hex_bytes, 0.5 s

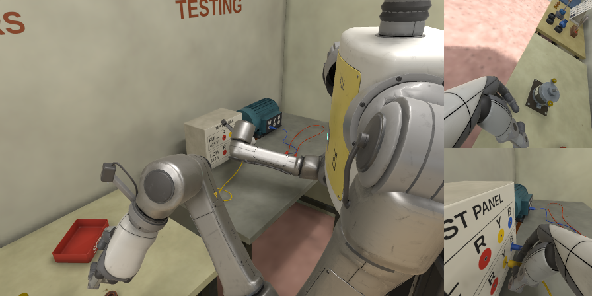R 35 603 1180, -42 82 38, 67 0 74, 0, tips 18 40 122, 19 62 124, 7 48 67, -11 46 60. L -245 424 421, -63 57 53, 16 -58 80, 9, tips 17 -33 122, 18 -69 123, 7 -47 80, -11 -44 71. Base. Camera 649, -2 45 90, 100 4 0

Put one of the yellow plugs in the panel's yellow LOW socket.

8407FC830800800800FF980D84D7CF80E7B57CE800800800800800800800800800800800800E87800800800800800800800800800800800800800800800
